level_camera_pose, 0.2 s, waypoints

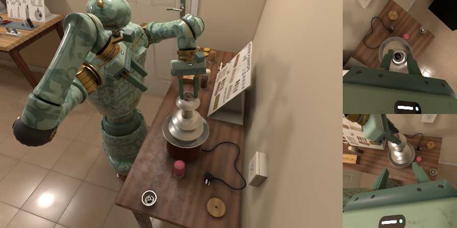R -89 376 484, 62 79 5, 9 -1 -100, 65. L 62 450 495, 6 89 -45, -99 0 -12, 39. Base. Camera 792, 0 74 67, 100 0 0
R478594371562579505509499400065 L515612374506589455401500488039 B500500500

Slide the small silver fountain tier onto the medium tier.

L516613373506589455401500488029
